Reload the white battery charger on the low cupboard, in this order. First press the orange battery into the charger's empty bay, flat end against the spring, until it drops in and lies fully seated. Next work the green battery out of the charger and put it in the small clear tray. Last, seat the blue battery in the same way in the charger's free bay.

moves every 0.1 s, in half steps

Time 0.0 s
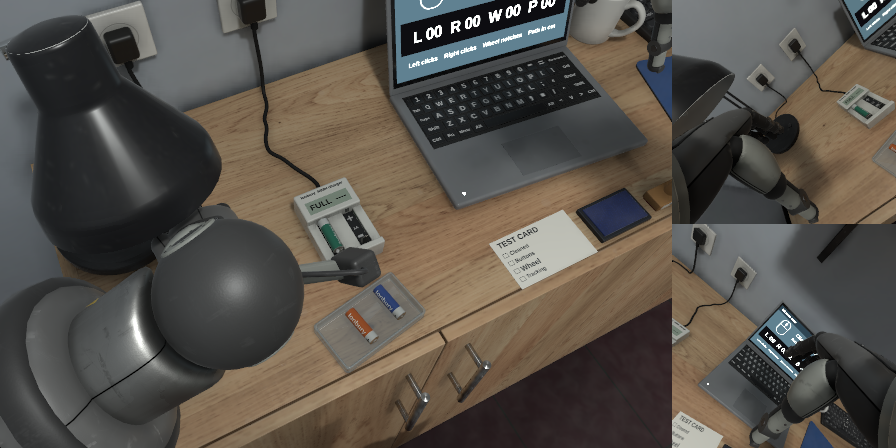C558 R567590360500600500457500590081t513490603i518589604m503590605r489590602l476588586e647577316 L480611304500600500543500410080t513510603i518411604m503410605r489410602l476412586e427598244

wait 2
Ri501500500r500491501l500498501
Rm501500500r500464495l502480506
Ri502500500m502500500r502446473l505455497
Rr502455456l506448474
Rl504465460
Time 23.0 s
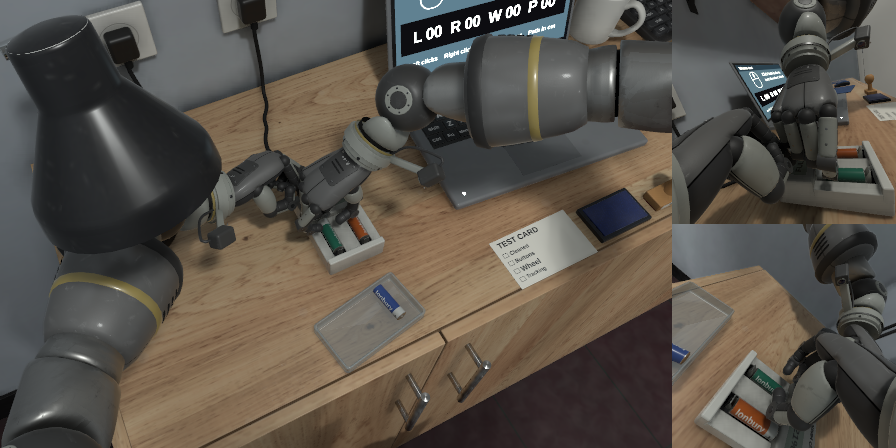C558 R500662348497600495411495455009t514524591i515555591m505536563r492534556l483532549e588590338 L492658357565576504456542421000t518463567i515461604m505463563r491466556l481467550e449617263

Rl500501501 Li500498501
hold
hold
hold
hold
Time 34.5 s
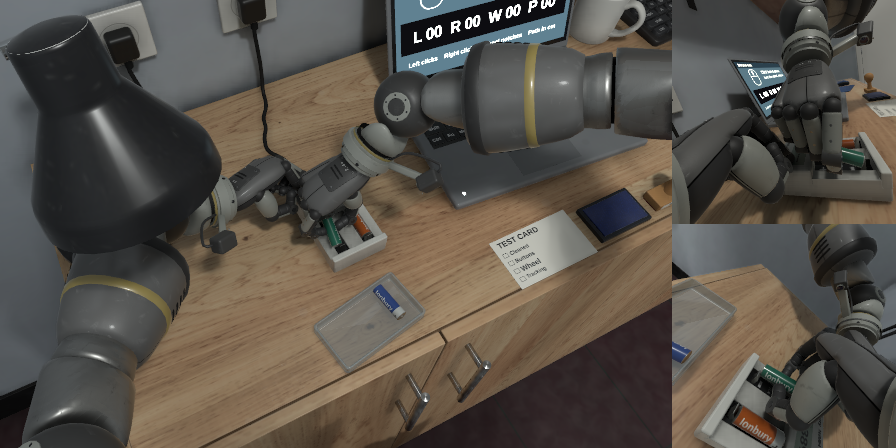C558 R499663347497600495411495454004t517527590i515548592m506538553r491537547l481536542e587591338 L492661357565576505456543421000t518463567i514456606m505463563r491466556l481467550e452619264

R499494504t500509497l500500501 Li499496500
R499494503 Li499496500
R499492503 Li499497500
R499490503e499486503
R499482503 L500516500
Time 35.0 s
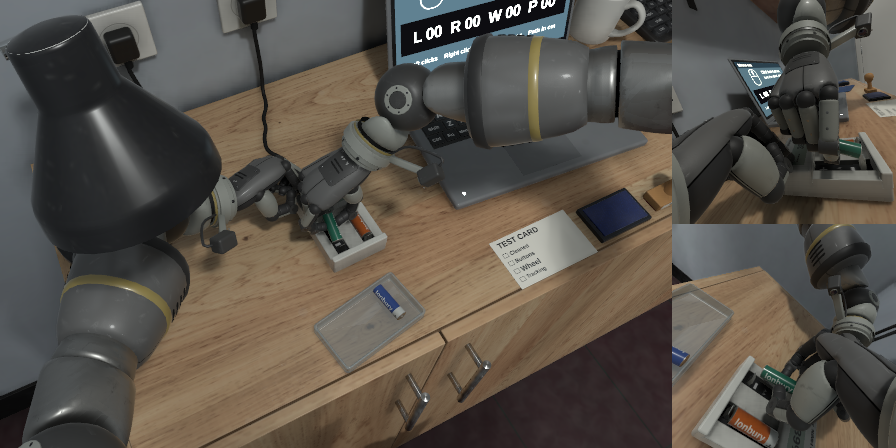C558 R499661347497600495411495455004t516526590i515548592m506538553r491537547l481536543e587589338 L492661357565576505456543421000t518463567i514457605m505463563r491466556l481467550e452619264

R498478501 L499510498
R500484494501500497500 L496494495499498504500e480490489
R503490484503498495500 L491476486502498506500i499497500e463482476
R509490455507492489500 L481466466510494512500i499499500
R516488430514488485500 L473470446517490520500i500502500
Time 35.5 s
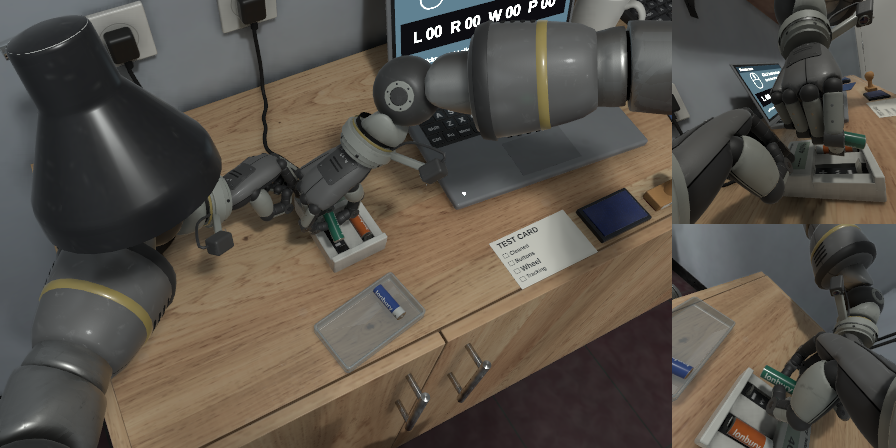C558 R500656343501600498412500452004t516526590i515548592m506538553r491537547l481536543e589583339 L490657354561579509455543421000t518463567i514457605m505463563r491466556l481467550e444616258

R519494414514486485500e492444502 L466476431520488525500i500502499
R522506409510484486500t500512495i502489493e486452502 L463482430521488527500
R523520411506486492500t501514494i503487491e487476500 L465484429521488527500i500501500
R520530423501488497500t500513494e489496499 L466486431518488526500i500502499
R512526452500492500500t501510496i500489493m500500499l501500500 L472486444513488521500
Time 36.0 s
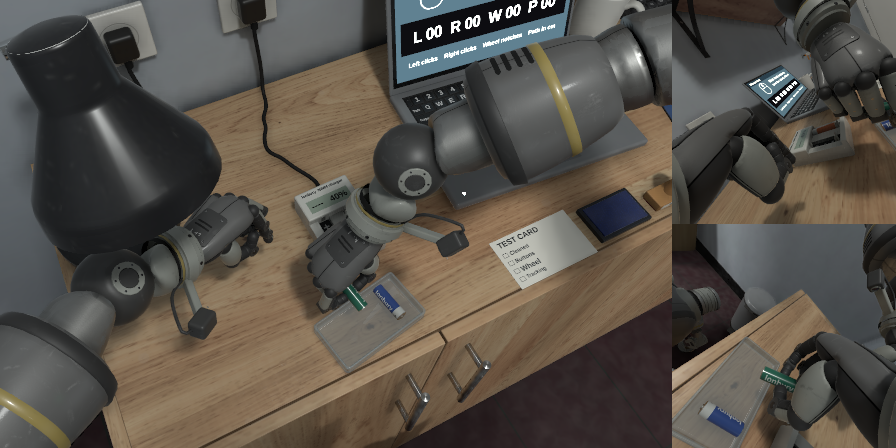C558 R505658322510599507419512443004t515527590i517548591m506538553r491537547l481536543e586574340 L480652338540587529454546425000t518463567i514459605m505463563r491466556l481467550e427606234

R505520477t501509496i501490494 L480492456507490515500i500501500
R503516491497498499500 L480494464504490513500i500499501
R503514491m500499500 L482492464502490512500
R500508494500498500500 L485490465499488509500
R499504498t504509497 L485492467494484506500
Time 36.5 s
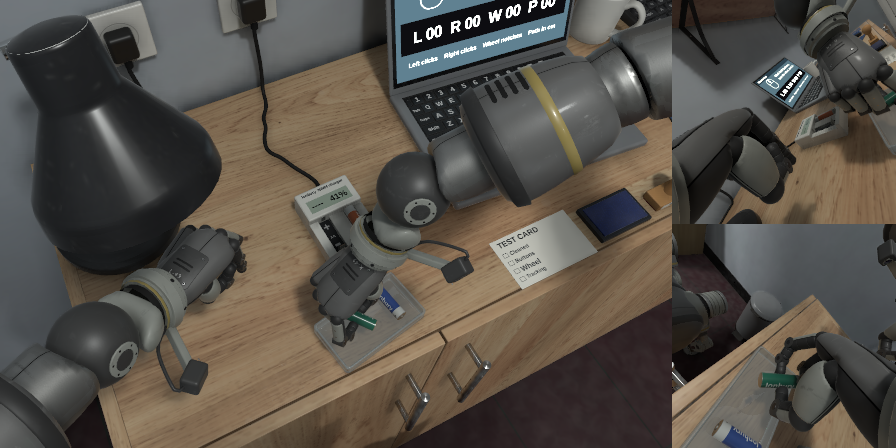C558 R507662316510599507421512440002t513527590i523546591m506538552r491537547l482536543e585575339 L474648325523590538456544422000t518463567i515460605m505463563r491466556l481467550e421595224

L482494470492482507500
Rt505509496i495490493 L479490465490478507500
L473486454485474507500
L471484448483470505500
Rt504510496i499490494 L469484447481468506500
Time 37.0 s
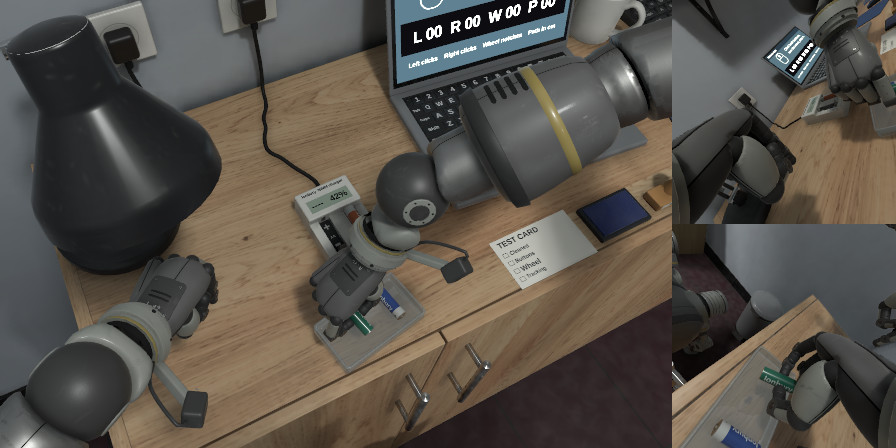C558 R507662316510599507421512439004t516526591i517547591m506538552r491537547l482536543e585576339 L467645314509595530472532409000t518463567i515460605m505463563r491466556l481467550e421597210

R500502500 L469486447480466504500
L471486446480466502500
L471486448482470502500
L472486452484472501500
L478490463485478500500
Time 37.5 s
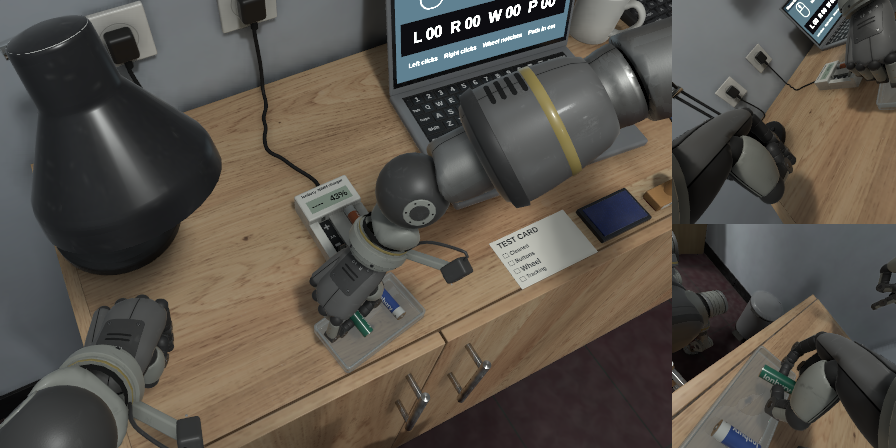C558 R507662316510599507421512439004t517526591i518547591m506538552r491537547l482536543e585576339 L459641300500599516498516401000t518463567i515460605m505463563r491466556l481467550e420590200

L489494478491488499500
L496498493496494499500
L497500499
hold
hold
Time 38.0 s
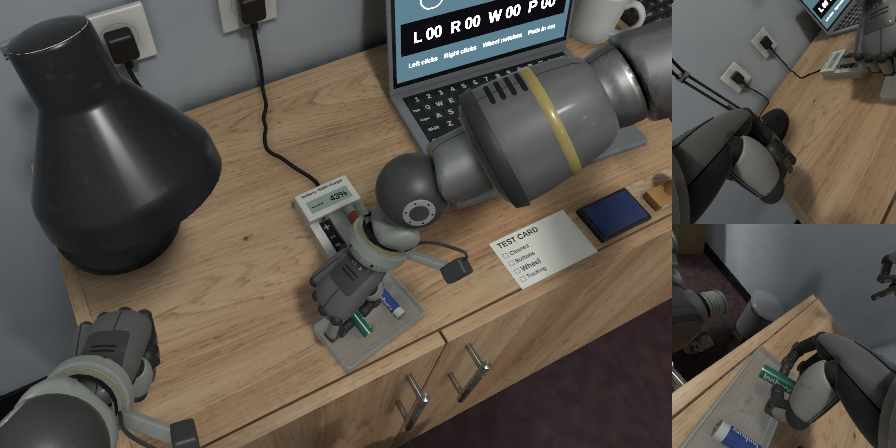C558 R507662316510599507421512439004t517526591i518547591m506538552r491537547l482536543e585576339 L456640296499599510507510401000t518463567i515460605m505463563r491466556l481467550e420588199

hold
hold
hold
R501498497 L503500501
hold
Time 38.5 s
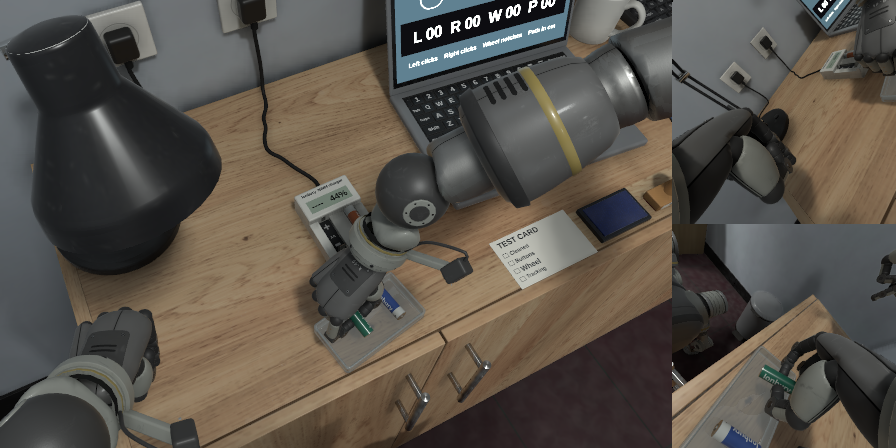C558 R507662316510599507421512439004t517526591i518547591m506538552r491537547l482536543e585576339 L457640296499599510507510401000t518463567i515460605m505463563r491466556l481467550e420589199

hold
hold
R502506499497500499500
R502514499494502495500
R503528501488502489500
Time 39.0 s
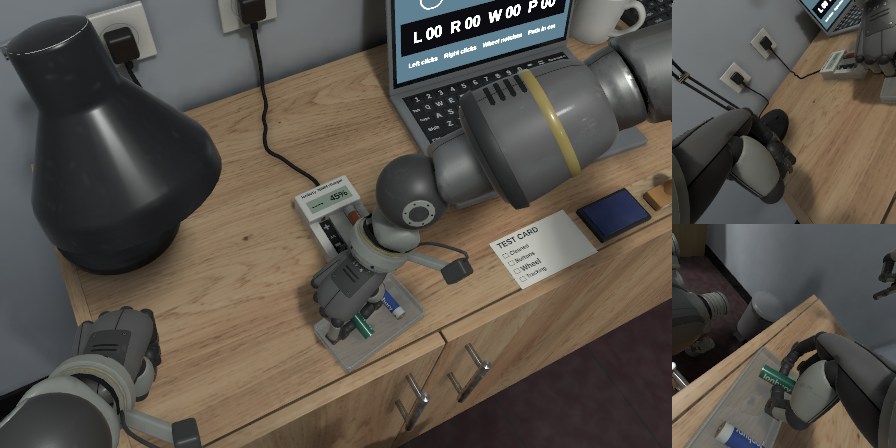C558 R507663316511599505421512440004t517526591i518547591m506538552r491537547l482536543e585577339 L457640296499599510507510401000t518463567i515460605m505463563r491466556l481467550e420589199

R504536499483502486500
R504532499487502492500
R502524499492502496500
R502514499
R500506500t501508496i499492495
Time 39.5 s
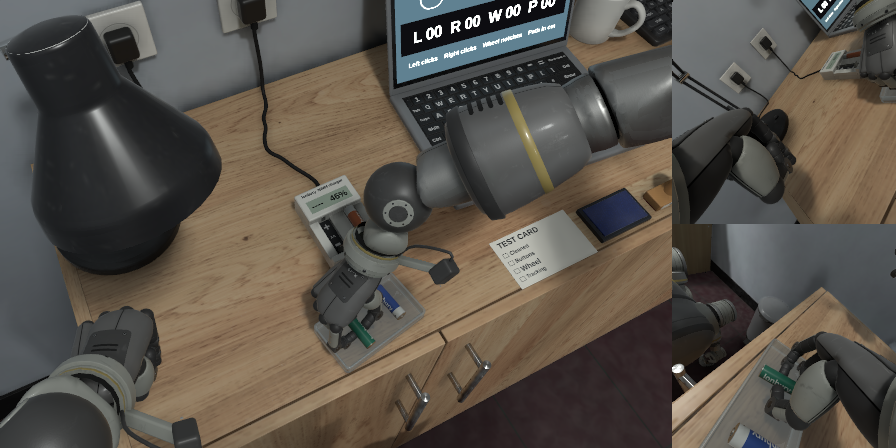C558 R508671315518598495421512440004t517526591i518547591m506538552r491537547l482536543e583585338 L457640296499599510507510401000t518463567i515460605m505463563r491466556l481467550e420589199

Rt500503499i499497499
Rt500499500i501500500
Ri501501500
Rt500499500
Ri500501499
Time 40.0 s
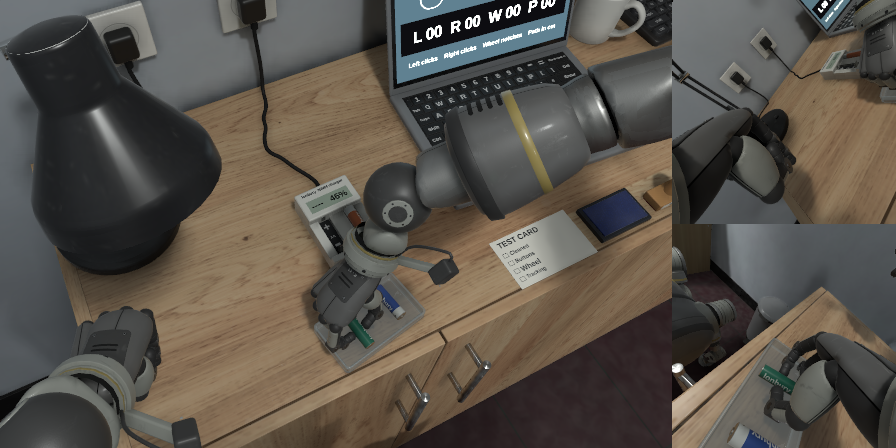C558 R508671316518598495421512440006t517524591i518549592m506538552r491537547l482536543e583585338 L457640296499599510507510401000t518463567i515460605m505463563r491466556l481467550e420589199

Rt500497500i501503500
Rt499495500i500508500m500499503r500499502l500499502
Rt498496499i499508500m500499505r500499503
R500502500t498500499i497507499m499500506r500499503l501498504
Rt498503500i496504500m500500505r500498505l501497503
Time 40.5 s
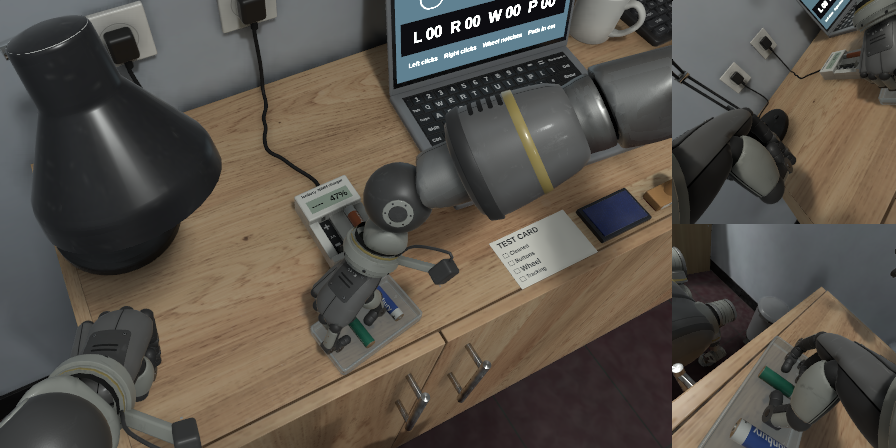C558 R508671316518598495421512440014t515520591i517557591m506537557r491536549l482534545e583585338 L457640296499599510507510401000t518463567i515460605m505463563r491466556l481467550e420589199

Rt499503500m500500505r500499503l501499504
Ri497501500m500500504r500500503
Ri498500500r500500502l500500502
R500498500i498499500
R500494500r500500501l500500501
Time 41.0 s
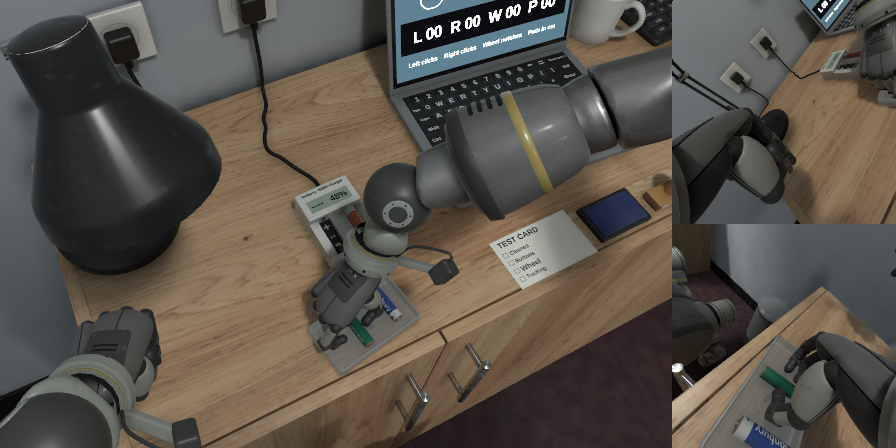C558 R508671316518598495421512440013t515523591i514558591m505537562r491534554l482533549e583585338 L457640296499599510507510401000t518463567i515460605m505463563r491466556l481467550e420589199

R500488500i500498500r500500501e497484503
R500478500i500498500
R500472500
R500466500r500499501
R502466499i500499500
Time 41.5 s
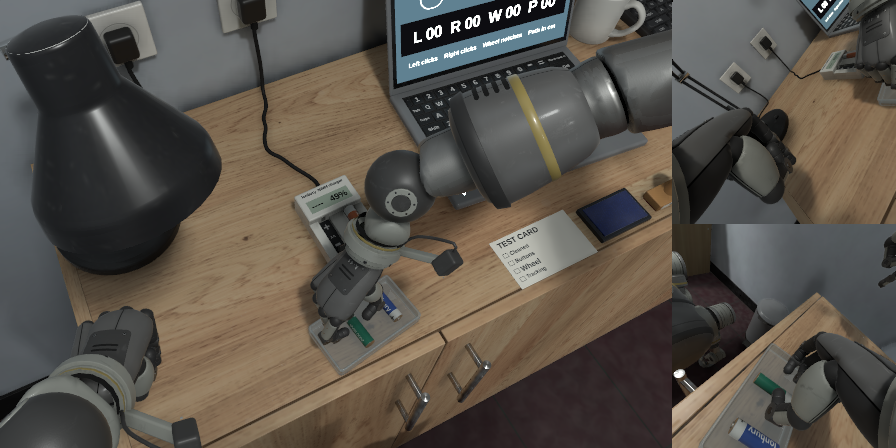C558 R508666315518598496421512440011t515523591i514557592m505537562r491534555l482533550e584580339 L457640296499599510507510401000t518463567i515460605m505463563r491466556l481467550e420589199

R500480500
R500494500
hold
hold
hold
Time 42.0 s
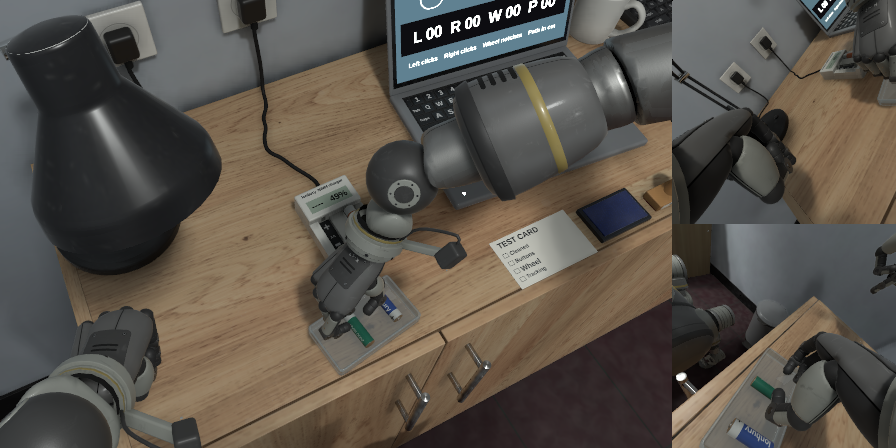C558 R508662316518598496421512440011t514523591i514556592m505537562r491534556l482533550e585579339 L457640296499599510507510401000t518463567i515460605m505463563r491466556l481467550e420589199

Rt500498503i500503505m500500504
Rt500489511i498513512m499503519
Rt501478514i502525513m499522537
Rt500473510i505527507m500544538
Rt499477502i506519501m500545524
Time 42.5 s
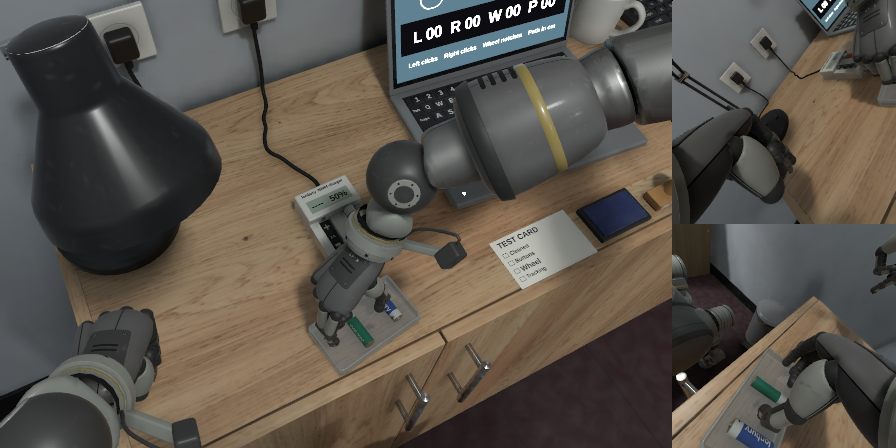C558 R508662316518598496421512440051t515503605i515580606m504554598r491534556l482533550e585579339 L457640296499599510507510401000t518463567i515460605m505463563r491466556l481467550e420589199

Rt498486499i504507500m501534508
Ri502504499m501517500
hold
hold
hold
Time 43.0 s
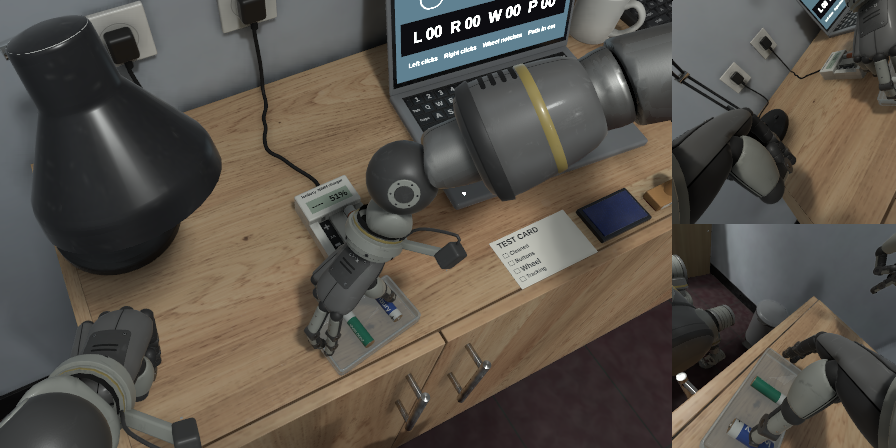C558 R508662316518598495421512440081t513490603i519587605m505589605r491534556l482533550e585579339 L457640296499599510507510401000t518463567i515460605m505463563r491466556l481467550e420589199

hold
hold
hold
hold
R501500502t499508501i501498500m500496500
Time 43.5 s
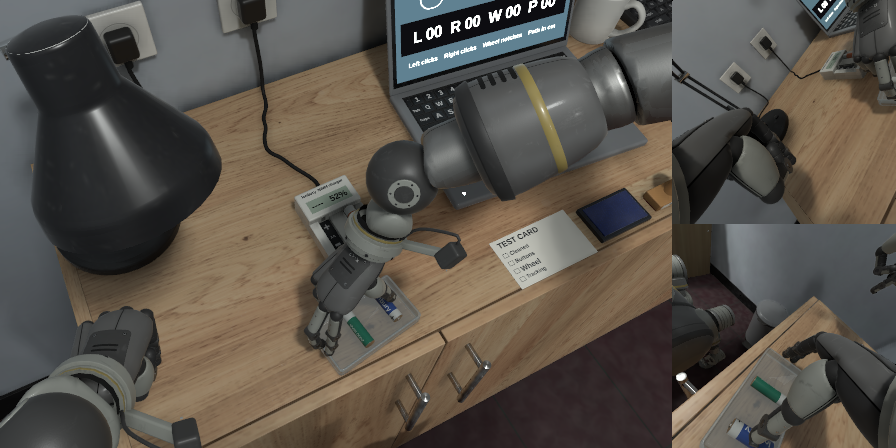C558 R508662316518598496421512440081t513489603i519587605m505589605r491534556l482533550e585579339 L457640296499599510507510401000t518463567i515460605m505463563r491466556l481467550e420589199

R503498503t499511501i501494500m500493500
R506498506503500501500t500513501i500492500m500490500
R511496507503498503500t500512500i500492499m500489500
R514496510504498505500t500512500i500492499m500489500
R514494512504500505500t500512500i500491500m500489500
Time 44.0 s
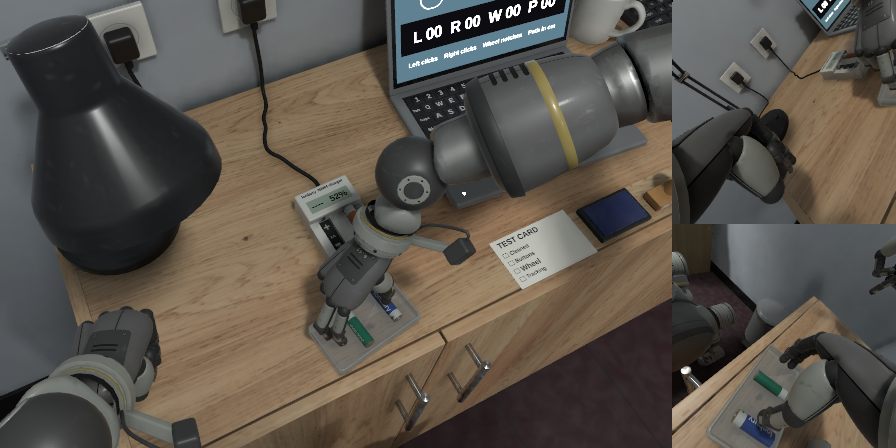C558 R510661317517599497421512439060t513505604i520577605m505578605r491534556l482533550e588578340 L457640296499599510507510401000t518463567i515460605m505463563r491466556l481467550e420589199

R514494512504500505500t500512500i500490500m500489500
R515494514504500505500t500512500i500489500m500489500
R515494514504498505500i500489500m500488500
R514494512506498505500t500502500i500495500m500495500e518488498
R514496512506500505500t500502500i500495500m500495500e516488499
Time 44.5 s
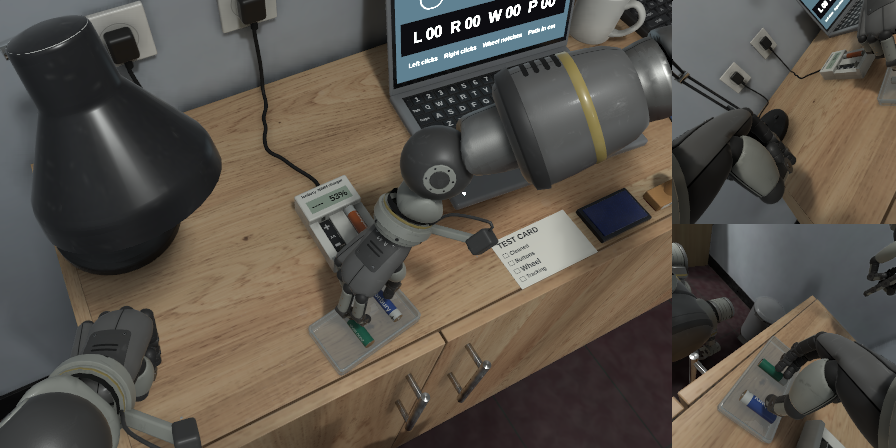C558 R514660321511599502421510439027t513521604i520560605m505560605r491534556l482533550e594577339 L457640296499599510507510401000t518463567i515460605m505463563r491466556l481467550e420589199

R514496512504500505500t500502499m500498499
R516496512501500504500t501515496i499492498m500493498r500500498l500500499
R514494510503498503500t500501500i500498500m500498500r501500500l501500500
R511496507503498503500t501508498i500495499m500496499r500500499
R506498506t500493502i501502501m500502501r500500501
